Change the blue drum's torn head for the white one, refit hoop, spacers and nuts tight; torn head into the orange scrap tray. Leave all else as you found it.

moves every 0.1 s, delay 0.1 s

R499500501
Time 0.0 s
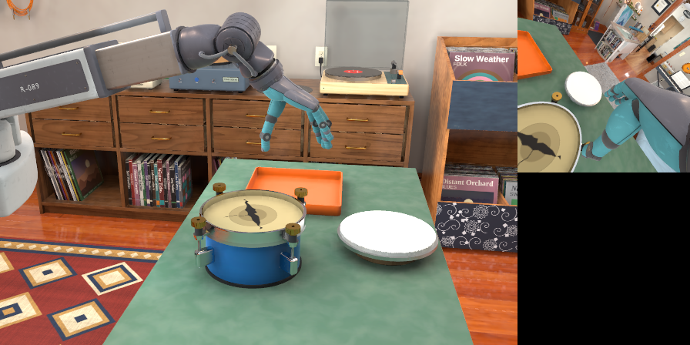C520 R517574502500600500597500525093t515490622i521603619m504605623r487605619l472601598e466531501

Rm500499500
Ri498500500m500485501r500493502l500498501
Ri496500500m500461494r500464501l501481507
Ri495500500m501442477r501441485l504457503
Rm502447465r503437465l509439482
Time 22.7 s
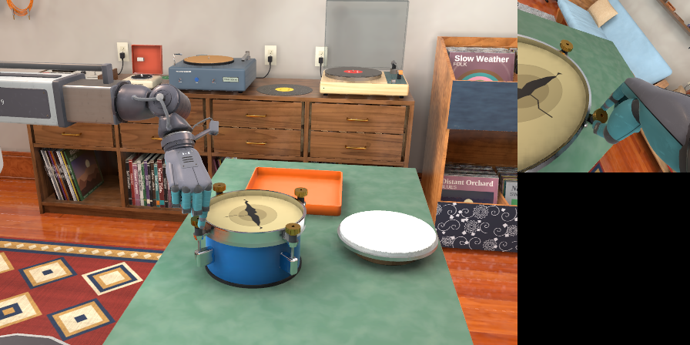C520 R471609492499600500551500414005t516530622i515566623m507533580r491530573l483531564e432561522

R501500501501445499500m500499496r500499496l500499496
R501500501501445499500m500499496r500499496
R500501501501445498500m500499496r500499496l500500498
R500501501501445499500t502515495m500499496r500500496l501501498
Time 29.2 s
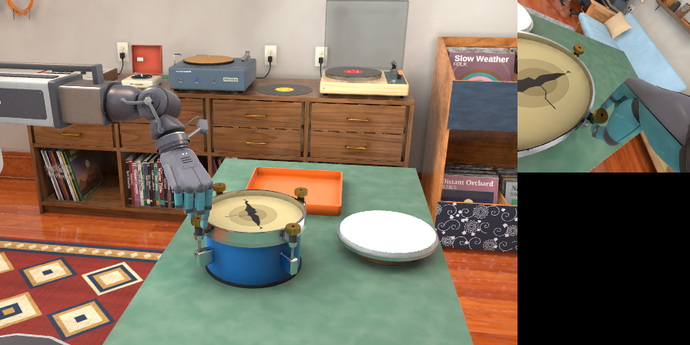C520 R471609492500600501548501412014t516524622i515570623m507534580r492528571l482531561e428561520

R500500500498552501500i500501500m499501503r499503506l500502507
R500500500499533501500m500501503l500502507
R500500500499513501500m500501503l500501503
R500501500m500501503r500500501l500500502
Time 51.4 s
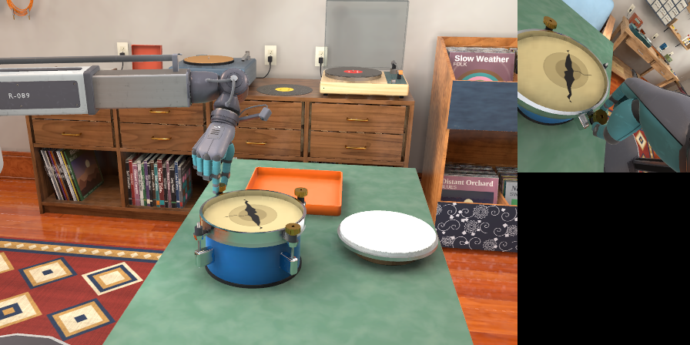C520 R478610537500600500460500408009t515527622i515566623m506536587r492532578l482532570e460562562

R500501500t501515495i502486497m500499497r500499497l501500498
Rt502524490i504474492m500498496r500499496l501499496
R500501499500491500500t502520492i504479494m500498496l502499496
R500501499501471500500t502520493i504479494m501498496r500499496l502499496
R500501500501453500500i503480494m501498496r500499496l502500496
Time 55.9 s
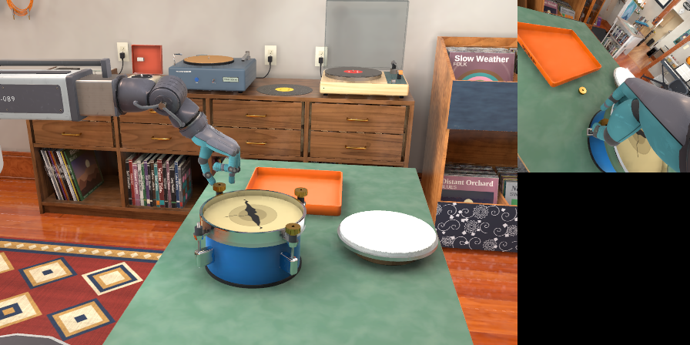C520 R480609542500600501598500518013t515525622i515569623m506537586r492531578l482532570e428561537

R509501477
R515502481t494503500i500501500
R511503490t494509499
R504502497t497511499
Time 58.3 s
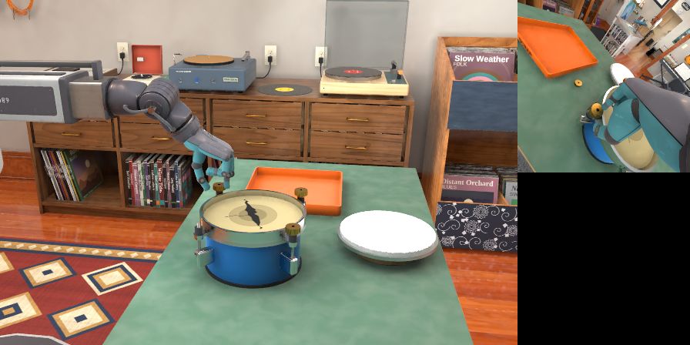C520 R476608536500600501598499518013t513527622i514572623m506537586r492531578l482532570e425561530

R492501518i501497500
R511501514t501499500i501496500
R524501504
R515501489i500499500
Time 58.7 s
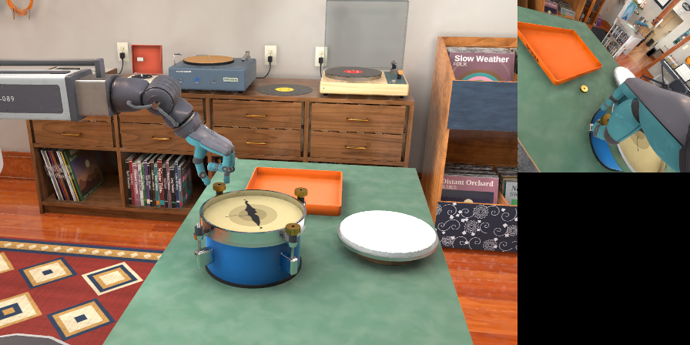C520 R478608543500600501598500518013t515526622i515570623m506537586r492531578l482532570e425561537

R505501478
R509501477t497500500i500501500
R509502480t493503499
R491502485t494509498
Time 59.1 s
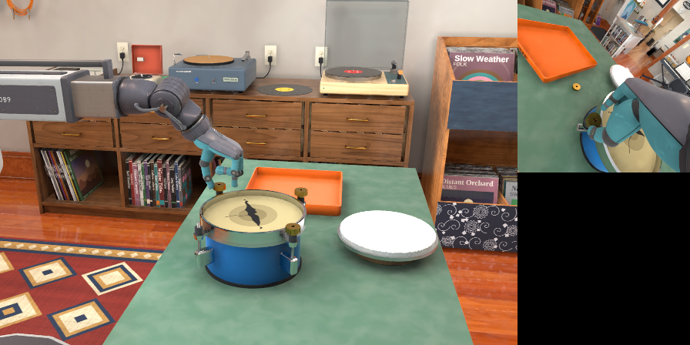C520 R482608535500600501598500518021t517517623i515570623m506537586r492531578l482532570e430560531

R478501495t497509498
R485501511t500502500
R495501522t501500501
R492501523i500499500
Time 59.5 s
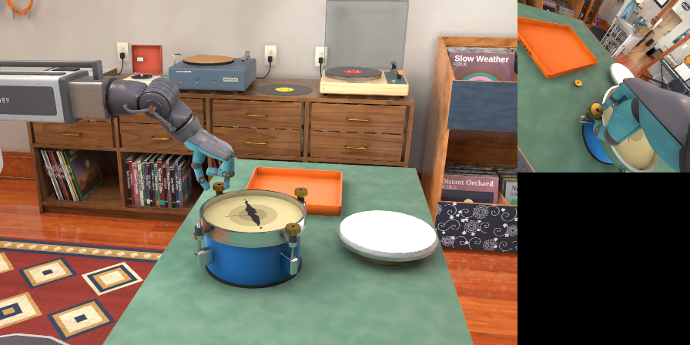C520 R476608535500600501598500518013t513526621i515572623m506537586r492531578l482532570e425561530

R492501518t501499500i500497499
R511501513i500496500
R524502504
R516502490i501500500
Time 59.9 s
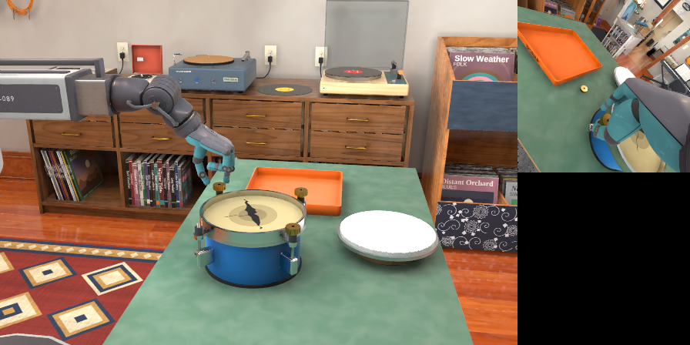C520 R478608542500600501598500518013t514525622i515570623m506537586r492531578l482532570e425560537

R505501479i500501500
R509501477
R509502479t494503500
R491502485t494509499
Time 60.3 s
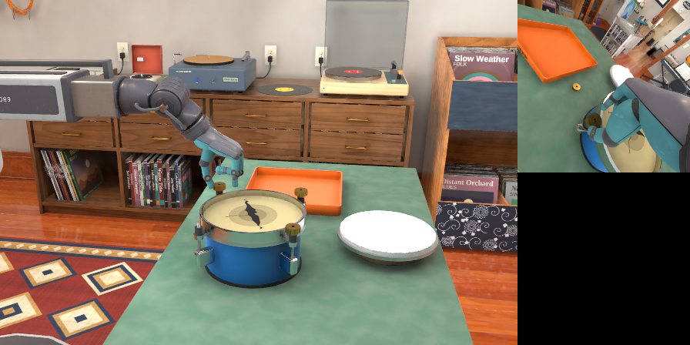C520 R482608535500600501598500518022t517517623i515570623m506537586r492531578l482532570e430560532

R477501495t497509499
R485500511t500503499
R495501521t501500500
R492502523t502499500
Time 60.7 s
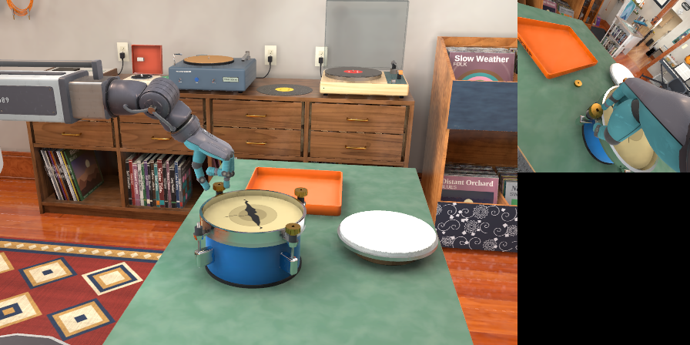C520 R477608535500600501598499518013t513527622i515572623m506537586r492531578l482532570e425560530

R492501519i501497500
R511501514i501496499
R524501504i500497500
R516502489i500499500
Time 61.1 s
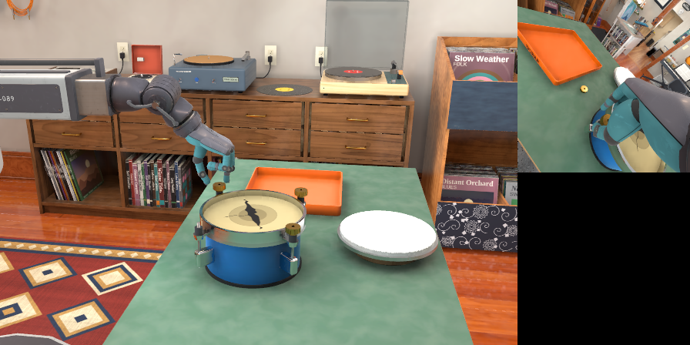C520 R478608543500600501598500518013t515526622i515569623m506537586r492531578l482532570e425560537

R505501478i500501500
R509501477t497500500i500501500
R514502481t493502500
R511503490t493509499
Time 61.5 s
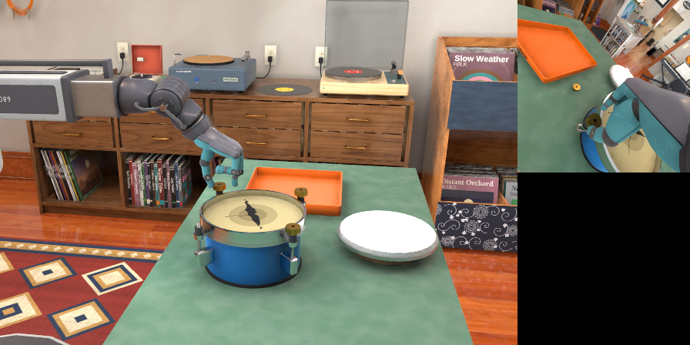C520 R482608535500600501598500518022t518516623i515570623m506537586r492531578l482532570e430560532

R505502497t497511498
Rt499508498
Rt501502499
R494501498t502499500
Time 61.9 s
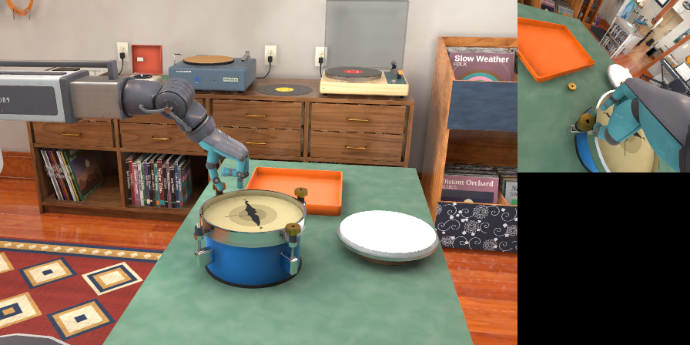C520 R484608534500600501598500518011t513528621i515570623m506537586r492531578l482532570e433560529

R479501495t502497501
R473501498
R485501511
R496501521
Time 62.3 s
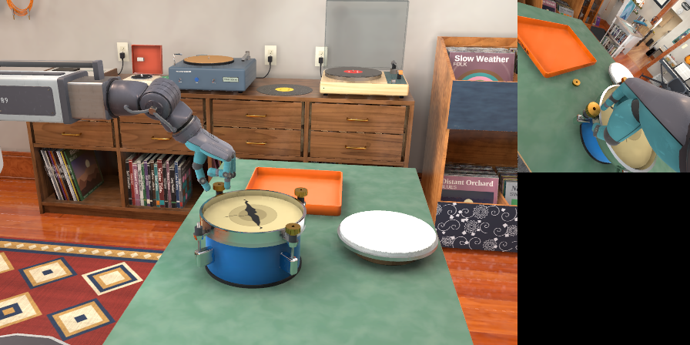C520 R476608533500600501598499518013t515525622i515570623m506537586r492531578l482532570e426560529

R492502523
R493502519i501497500
R511501514i501495500
R524501505
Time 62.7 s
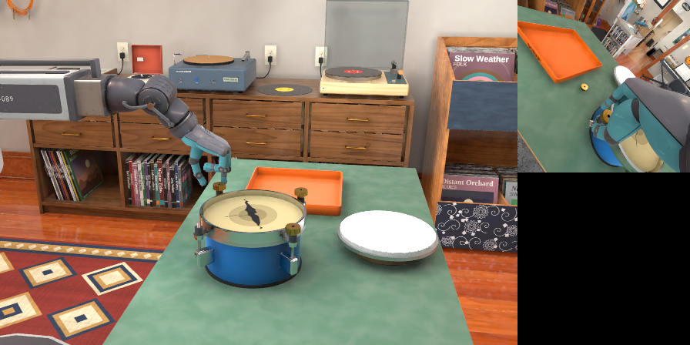C520 R475608542500600501598500518014t515525622i515571623m506537586r492531578l482532570e423560536

R516502490i500499500
R505502479
R509501477
R509502479t494503499
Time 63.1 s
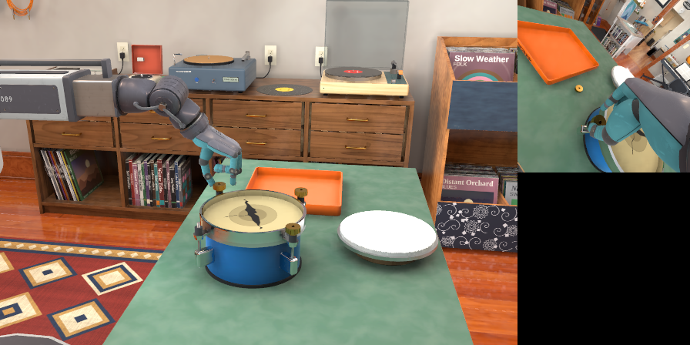C520 R480608537500600501598500518018t520520623i515569623m506537586r492531578l482532570e429560534

R491502485t494509498
R477501495t497510498
R485500511t500503500
R495501521t501500500
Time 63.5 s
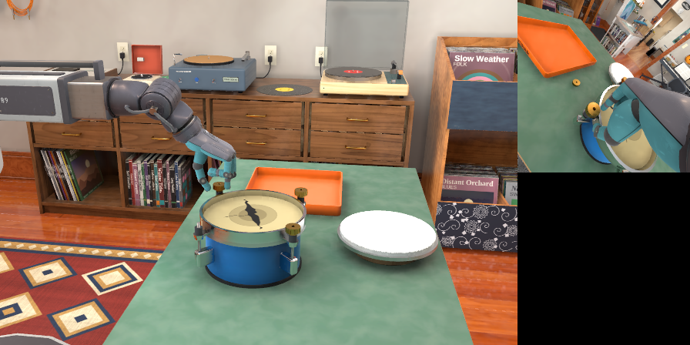C520 R476608533500600501598500518012t513526621i515570623m506537586r492531578l482532570e426560529

R492502523i500499500
R492501519
R511501514i501495499
R524502504
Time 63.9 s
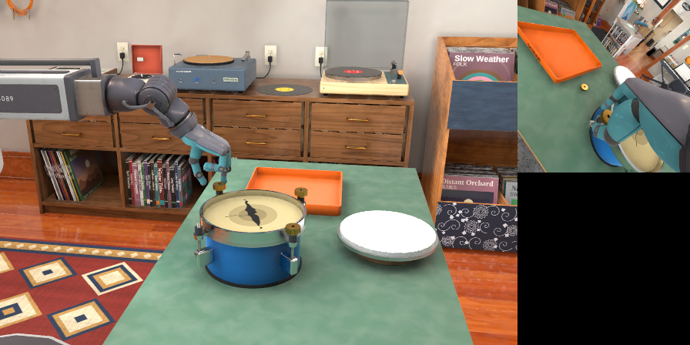C520 R475608542500600501598500518013t514526622i515571623m506537586r492531578l482532570e423560536

R515502490i501500500
R501502482i500501500
R495504486
R496506493499508500500
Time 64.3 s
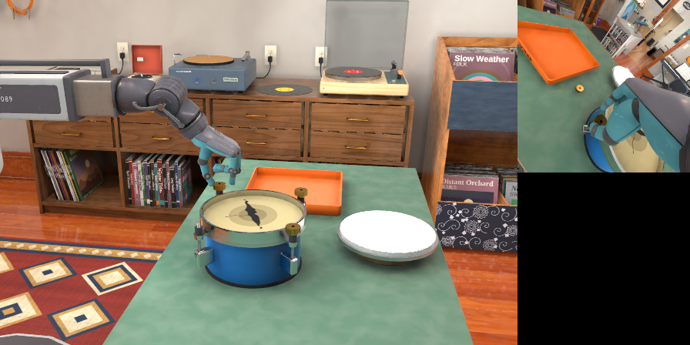C520 R479608538500600501598500518015t519523622i516570623m506537586r492531578l482532570e428560534

R498504498499529501500t496503500
R499502500500546501500t498502500
R500501500499553500500
R500501500498555500500t501500500
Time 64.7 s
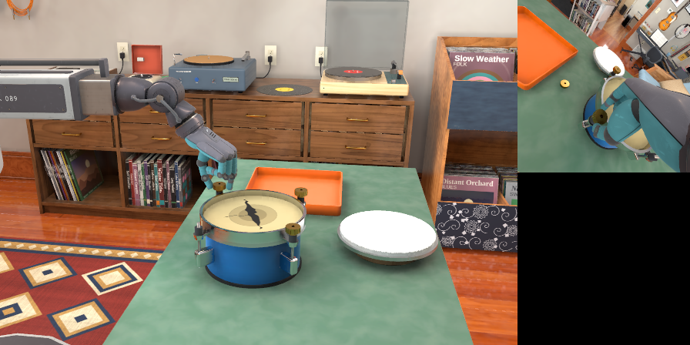C520 R478609537499600502596501472013t514525622i515569623m506537586r492531578l482532570e426561541

R500501500498555500500
R500501499498555500500
R500500499499555501500
R500500500499547501500
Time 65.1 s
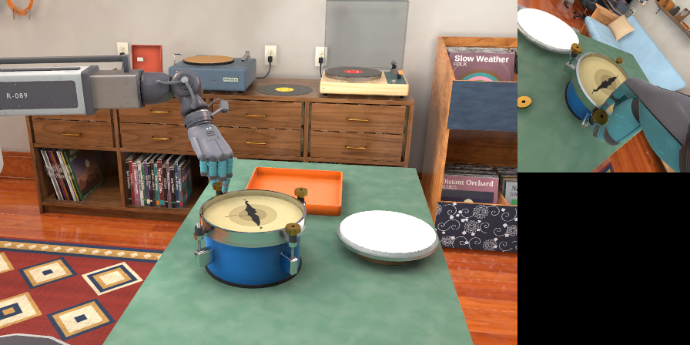C520 R478609537501600501546501411013t515525622i515569623m506537586r492531578l482532570e434561557

R500500500498526501500
R500501500499508501500
hold
Rt500503500i499501500
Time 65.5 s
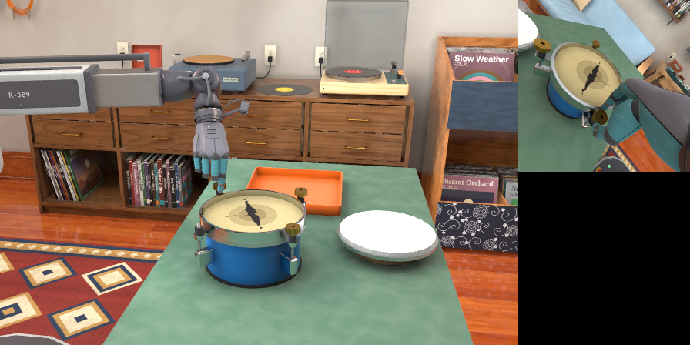C520 R478609537501600500515500401013t515525622i515569623m506537586r492531578l482532570e445561562

Rt500505500i499499500
Rt500505500i500499500
Rt501500500
Rt500499499i500498500
Ri500499500
Ri500499500
Ri500498500
hold
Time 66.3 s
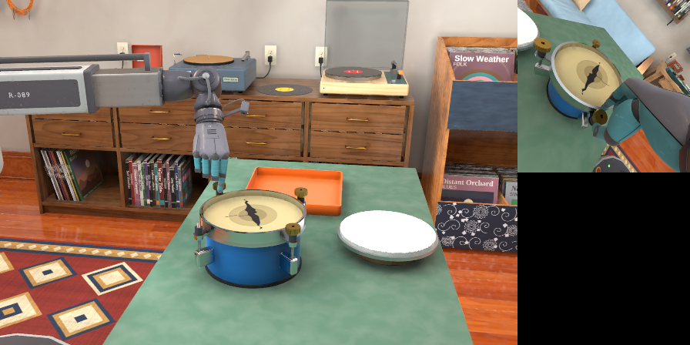C520 R478609537500600500515500401012t515525622i515567623m506537586r492531578l482532570e445561562

hold
Ri500497499
hold
Rt500502500i500499500
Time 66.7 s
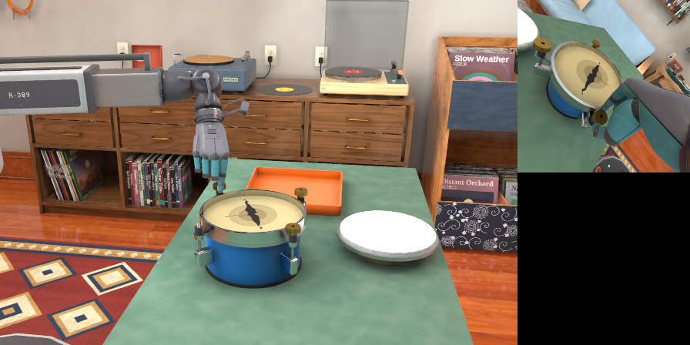C520 R478609537500600500515500401011t515525622i515566622m506537586r492531578l482532570e445561562

Rt501508498i501494499m500499498r500500498l500500499
Rt501509498i501492499m500498496r500499496l501499496
Rm500498496l502499496
R501501500500492500500m500498496r500499496l502499496
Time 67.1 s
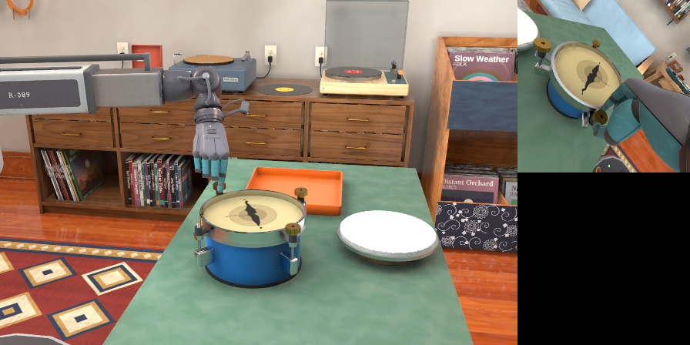C520 R478609537500600500515500401009t515527621i515565623m506535584r492531576l482532568e445561562

R501501500500471500500t501509498i501492498m500498496r500499496l502500496
R501502500501453499500t501510498i501491498m500499496r500499496l501499496
R500501500501446499500t501511498i502489498m500499496r500499496l501499496
R500501500501445499500t500512497i502488497m501499496r500499496l500499496
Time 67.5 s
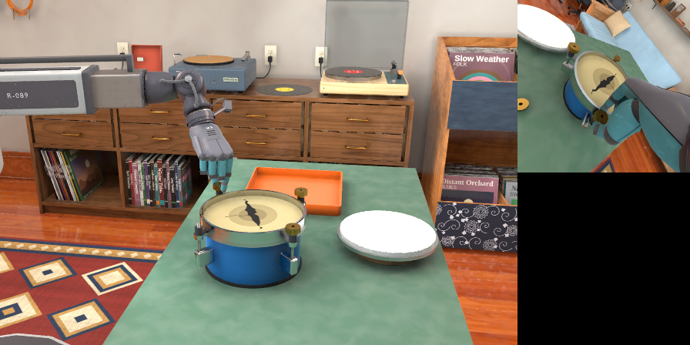C520 R478609537500600501559501419007t516527622i515564622m506533579r492530572l484531563e436561558

R500501500501445499500t500513496i502486497m501499496r500499496
R500501500501445499500t499514495i502484496m500499496r500499496
R500501500501445498500t499514496m500499496r500499496l500501498
R501501500501444498500m500499496r500500496
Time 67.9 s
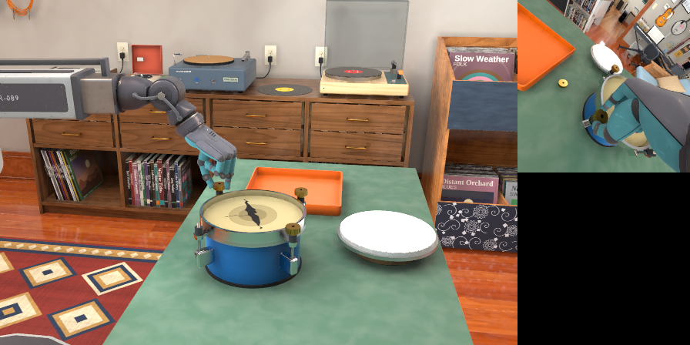C520 R478609537499600500599501487005t516528622i515564622m507532575r492528568l483530559e426561543

R501501500502444499500
R501501500502444500500
R501500500502444499500m500501498r500500497l501500500
R501499500502453499500
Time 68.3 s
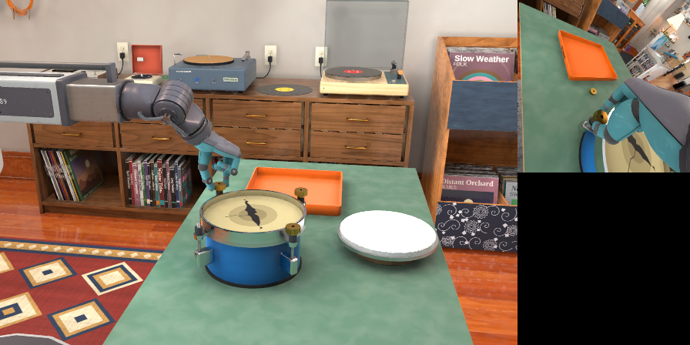C520 R478609538499600500577501563005t516528622i516563622m507532572r492528566l483531557e433561525

R501498500501474500500
R501498499501491501500
hold
R501498500
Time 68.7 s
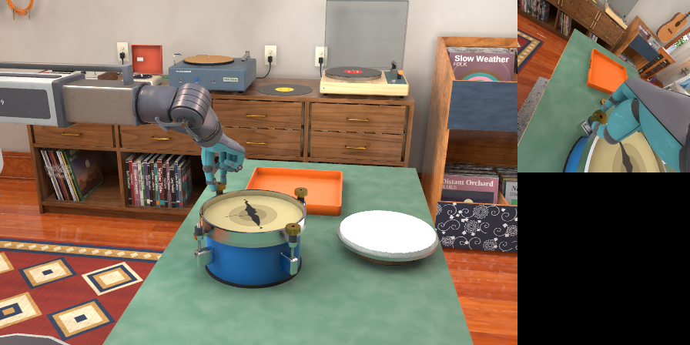C520 R478609538500600501552500585006t516527622i516563622m507533570r492528565l484531557e443561519

R501498500500500500500
hold
R501500500t499509497i502491498
R501501500t500502500i500499500r500500499l500500501
R501502500t500499500i500501500r500500501l501500500
Rr499500500l501500500
R500502500500509500500t500499500i500501500r500500499l501500500
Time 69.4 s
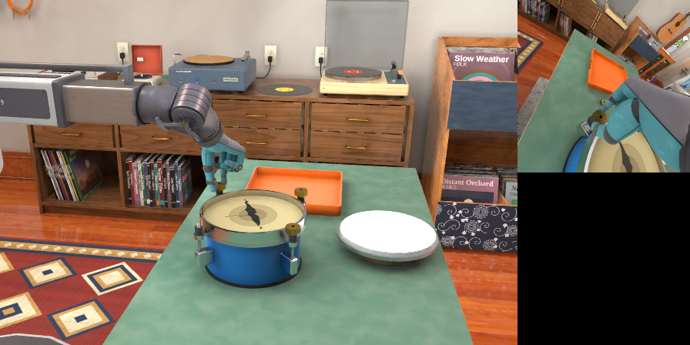C520 R478609538500600501552500585008t517526623i516564623m507533570r492528565l483531557e443561518

R500502499500530500500r500500499l499500500
R500502499500547501500t500496499i499504500l499500500
R500502500499554501500t499496499i499507500m500501505r499501505l500499504
R500501500499556500500t499498499i499507500m499501510l500500508
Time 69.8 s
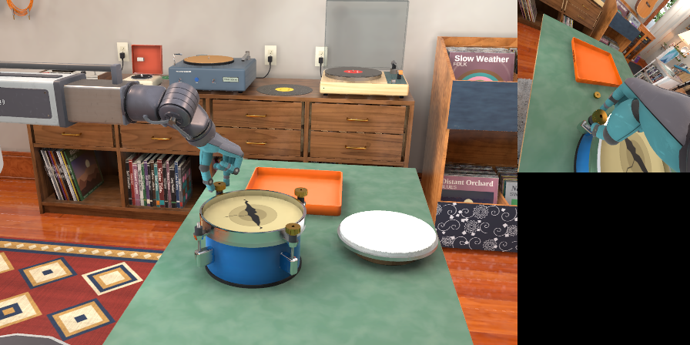C520 R478609537499600501580500560011t516524622i516566623m507533570r492528565l483530556e435561523

R500501499499556499500t499501500i500503500m500501507l500500507
R500501499498556500500m499502509r500502508l499502509
R501501500498556500500m500503505r500502506
R501500500498547499500m500503505r500502506
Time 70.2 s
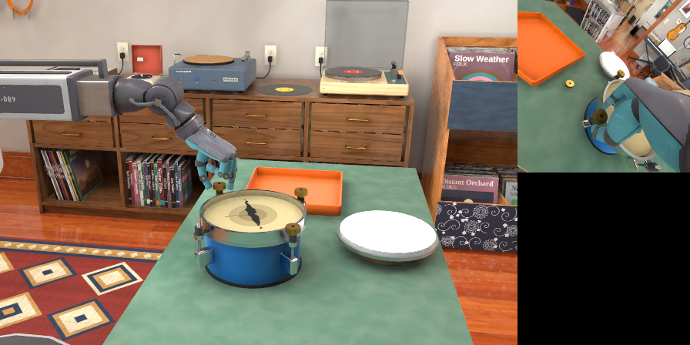C520 R478609537499600502598501482015t515523622i515572623m507534579r492529572l482530563e426561541

R501500500498527499500m500501503
R500501500499509500500l500501503
R500502500m500500502
Rt500503500m500500503
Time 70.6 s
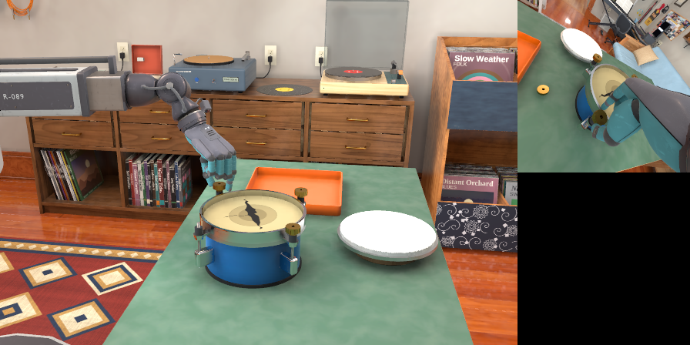C520 R478609537501600501581500442016t515523622i515571623m507536584r492531578l482532569e428561550

Rt500505500i500498500
hold
Rt500504500
Rt500499500i500498500
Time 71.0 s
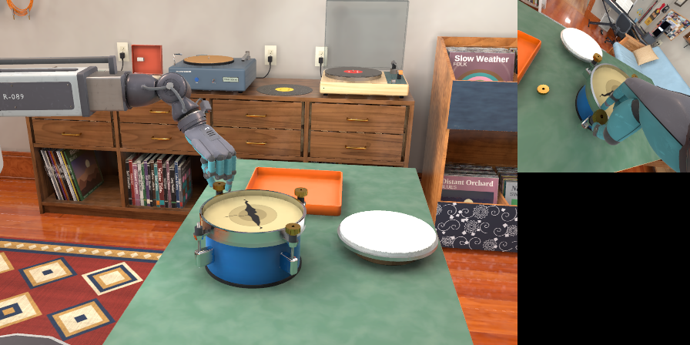C520 R478609537501600501581500442012t515526622i515570623m507536587r492531578l482532570e428561551

hold
Ri500498500
Ri500498500
Ri500498500
Ri500497500
Ri500497500
Ri501497500
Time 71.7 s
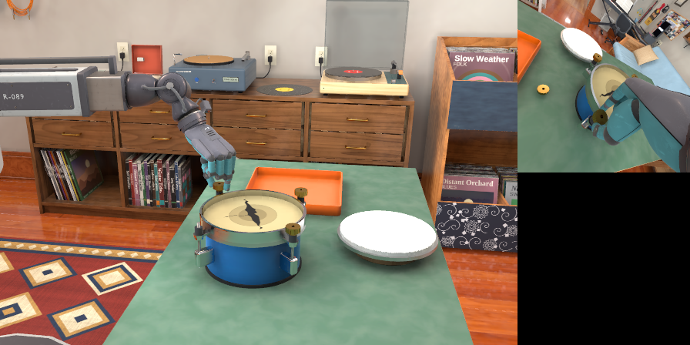C520 R478609537501600501581500442011t515525622i515566623m507536587r492531578l482532570e428561551

Ri500499500
Rt500506498i500495499m500500499r500500499l501500500
Rt501512497i501489498m500499496r500499496l501499497
Rt501516495i502485496m500498496l502499496
R500501500500492500500m500498496r500499496
R500501500500471500500t501516496i502484496m500498496r500499496l502499496
R500501501501452500500t501515496m500498496r500499496l501499496
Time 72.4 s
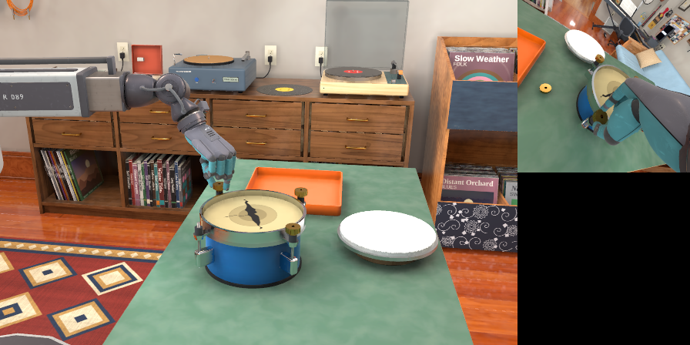C520 R478609537500600500587500450006t515528621i515564622m507534583r492531575l483531566e428561550

R501501500501445500500m500499496r500499496
R501501500501444499500i503483496m500499496r500499496l501499496
R501501500501444499500m500499496r500499496
R501501501502444499500i503485496m500499496r500499496l501500497
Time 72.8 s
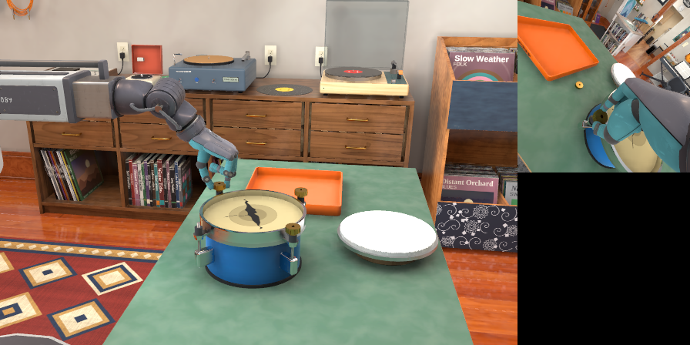C520 R478609537499600500596501527005t516528622i516564622m507533578r492529570l484530561e427561534

R500500501502444500500i502485496m500499496r500499496
R500499500501452500500
R501498500501473500500m500500497r500500496l500501499
R500498500501491500500
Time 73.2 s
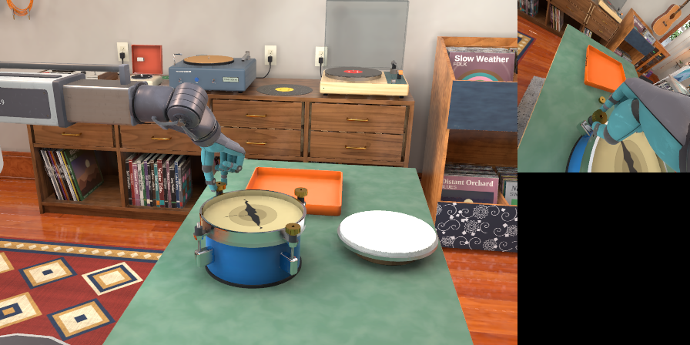C520 R478609537500600500555500584005t516527622i516563622m507532574r492528567l484530559e441561520

R500498500
Rt500516495m500500497r499500497l500501499
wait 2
R500500500t499510497i501491498m500501500r500500499
R500502500t500502500i500498500m500500501r500500501l500500501
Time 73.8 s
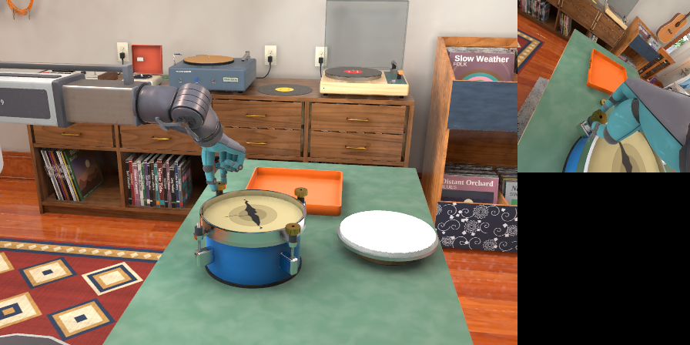C520 R478609538500600501552500585005t516527622i516563622m507532570r492529564l483531556e443561518

Rt500499500i500501500
R501501500500504500500
R501502500500523501500t500499500i500501500
R500502500500543501500t500499500
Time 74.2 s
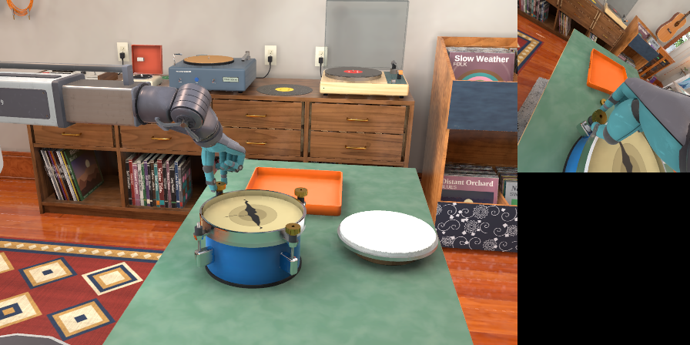C520 R478609537500600501554500584008t516526622i515565623m507532571r492529565l482531557e442561519

R499502499499553500500t500497500i500503500
R500501499499555500500i500503500
R500501500499555500500
R500501500499556500500t500500499m500501503r500500503l500500502
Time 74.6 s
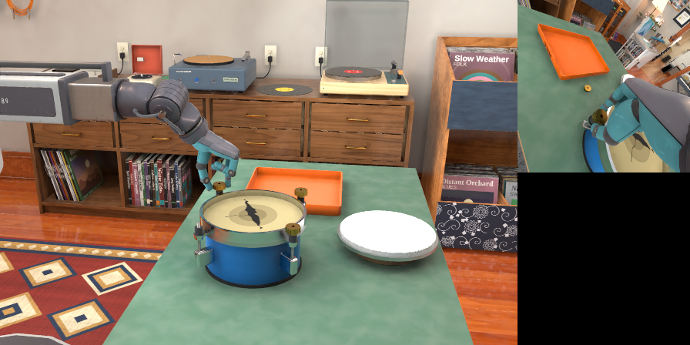C520 R478609537499600501596501529012t516523622i515567623m507532571r492529565l482531557e429561530

R500501500498556500500i500502500m500502506l500499506
R501501500498555500500t499501500m500501506r500502506l500500505
R501501499498555500500t499501500i500502500m500500508r500502506l500501508
R500502499498556500500m500501507r500502506l500501504
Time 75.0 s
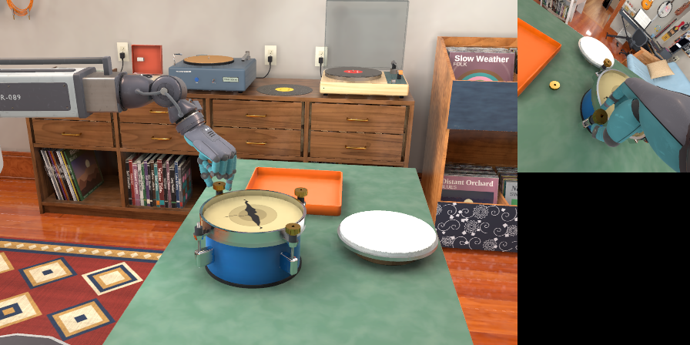C520 R478609537499600502587501451014t516523622i516569623m507533576r492529569l482531561e427561548

R500502499498556501500m499501506r499502504
R500501500498552501500r499501503l500501502
R501500500498533501500m500501503r499500503l500501505
R501501500499513501500m500501503r500500503l500501505
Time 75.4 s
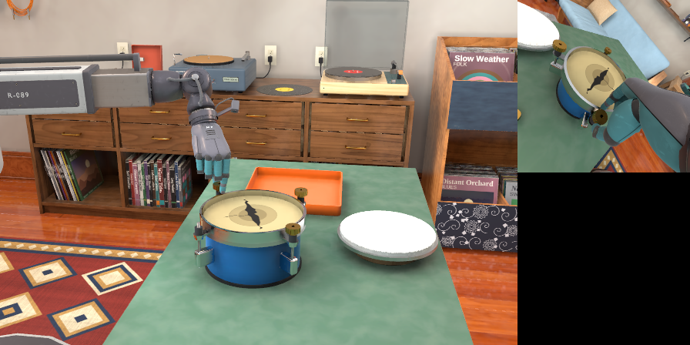C520 R478609537501600501526501403014t515524622i516571623m506534583r491531575l482532565e442561561

Rl500501502
Rt500502500m500502502l500500502
R500501500t500505500i500497500
hold
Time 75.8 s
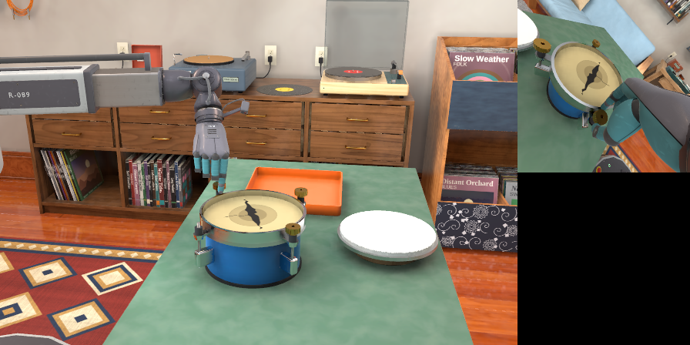C520 R478609537500600500515500401014t515524622i516571623m506536586r491531578l482532569e445561562

Rt500504500
Rt500499500i500496500
hold
Ri500496500
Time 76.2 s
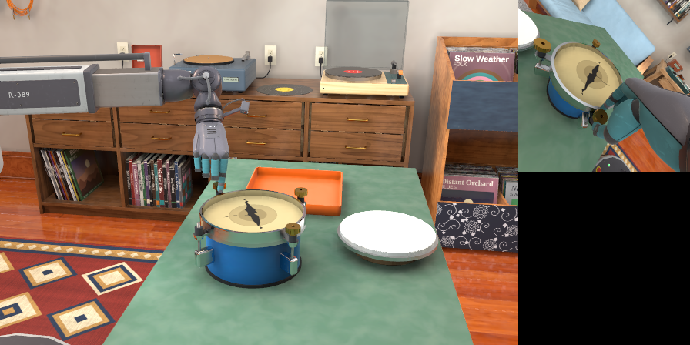C520 R478609537500600500515500401011t515526622i516567623m507536587r491531579l482532570e445561562

Ri500496500
Rt500502500i500499500
Rt501508498i501493499m500499499r500499498l501500499
Rt501514496i502488497m500498496r500499496l501499496
Rt501516495i502484496l502499496
R500501500500496500500m500498496r500499496l502499496
R501501500500477500500m500498496r500499496l502500496
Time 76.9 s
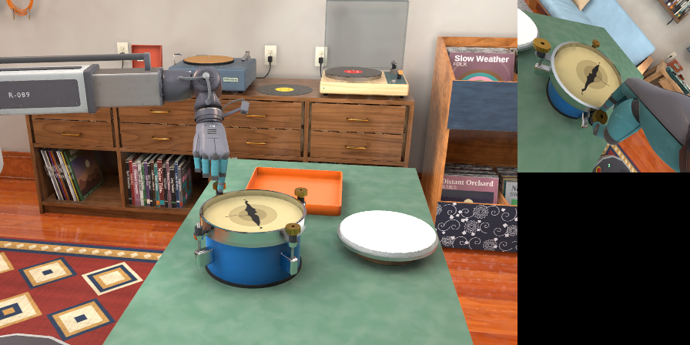C520 R478609537500600500515500401007t515527622i516564622m507535584r491531576l483531567e445561562

R501501500500457500500m500498496r500499496l501499496
R500501500501447499500m500499496r500499496l501499496
R500501500501445499500m500499496r500499496l500499496
R501501501501445499500m500499496r500499496
